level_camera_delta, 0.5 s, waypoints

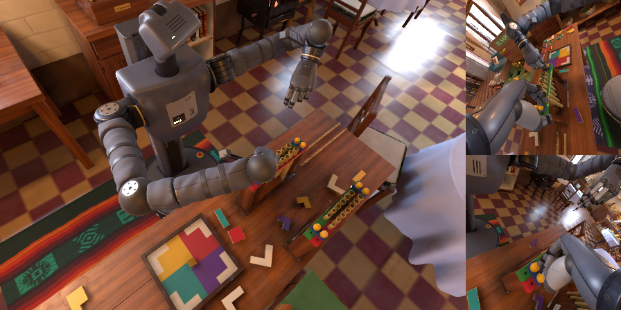R 131 704 391, 0 100 0, 34 0 94, 0, tips 21 44 80, 17 46 124, 6 43 75, -10 41 66, -22 38 60. L 248 609 622, 0 100 -3, 34 3 94, 25, tips 15 -27 124, 24 -67 125, 6 -67 126, -10 -40 66, -22 -38 59. Base. Camera 1730, 7 84 53, 100 -8 0

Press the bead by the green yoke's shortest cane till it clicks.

R515485477500500501500t500500500i499503501m500500500r500500500l500500500 L500500498500500500500t500500500i500500501m500500500r500499499l500500500 B500500499
